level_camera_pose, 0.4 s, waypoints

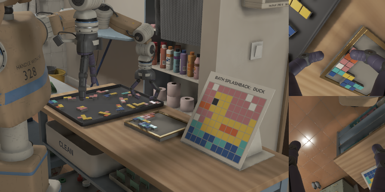R -146 330 1065, 0 100 0, 8 0 100, 126, tips 0 -74 146, 0 74 147. L 9 609 1775, 0 100 -2, 98 0 -19, 42, tips 0 30 131, 0 -29 131. Base. Camera 688, 0 32 95, 100 -1 0
R464582516500600500508500600126t500500500i500500500 L502652694500600498598500481042t500500500i500500500 B500500500

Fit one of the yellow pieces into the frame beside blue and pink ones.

R464583516500600500508500600126 L500656719500600500577500437042
